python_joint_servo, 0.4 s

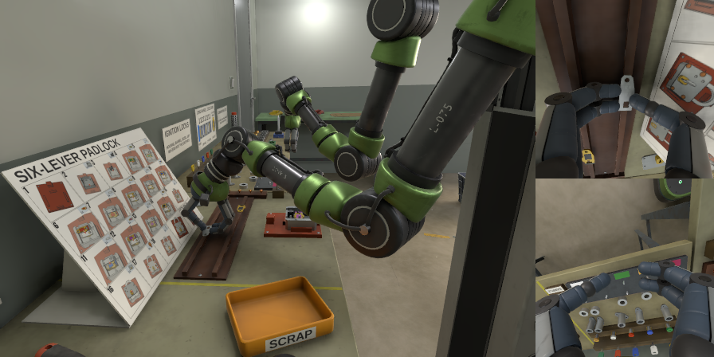R joints 47 9 121 -32 -101 -141, 331 -571 107, 0 0 -100, 17 98 0, 34, tips 0 -26 130, 12 25 131, -12 25 131. L joints -41 16 92 -30 -72 -140, 540 -96 13, 12 0 -99, 99 -1 12, 10, tips 0 14 129, 12 -13 131, -12 -13 131. Torso joints 612. Base. Camera 330 602 372, 8 -95 -30, -100 -8 -2
right.servo_j([0.818, 0.157, 2.118, -0.551, -1.771, -2.465])
right.gripper.move(0.034)
right.move_thumb(0.000, -0.026, 0.130)
right.move_index(0.012, 0.025, 0.131)
right.move_middle(-0.012, 0.025, 0.131)
left.servo_j([-0.717, 0.285, 1.609, -0.522, -1.252, -2.435])
left.gripper.move(0.010)
left.move_thumb(0.000, 0.014, 0.129)
left.move_index(0.012, -0.013, 0.131)
left.move_middle(-0.012, -0.013, 0.131)
torso.move(0.612)
base.move(0.000, 0.000, 0.000)

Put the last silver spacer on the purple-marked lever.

right.move_index(0.012, 0.024, 0.131)
left.servo_j([-0.716, 0.288, 1.618, -0.519, -1.262, -2.443])
left.gripper.move(0.000)
left.move_thumb(0.000, 0.010, 0.127)
left.move_index(0.012, -0.009, 0.130)
left.move_middle(-0.012, -0.009, 0.130)
